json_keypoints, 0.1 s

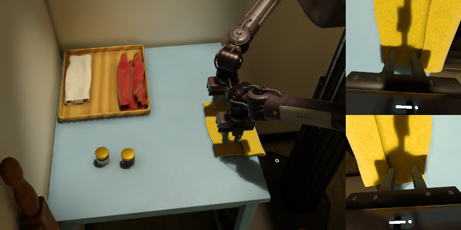R 272 -87 33, 4 0 -100, 100 0 4, 34. L 271 70 32, 4 0 -100, -100 0 -4, 30. Base. Camera 550 814 1039, -8 -65 -75, -99 12 0
{"right": {"points": [266.8, -86.8, 152.8, 244.7, -86.7, 31.8, 298.8, -86.6, 34.1]}, "left": {"points": [266.2, 70.7, 152.3, 246.1, 70.3, 31.4, 295.9, 70.4, 33.4]}, "base": [0.0, 0.0, 0.000]}

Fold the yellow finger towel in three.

{"right": {"points": [237.4, -87.5, 167.9, 226.7, -87.0, 44.8, 285.2, -86.9, 54.0]}, "left": {"points": [240.3, 72.4, 167.6, 228.4, 71.1, 44.6, 286.6, 72.8, 53.1]}, "base": [0.1, 0.0, 0.000]}
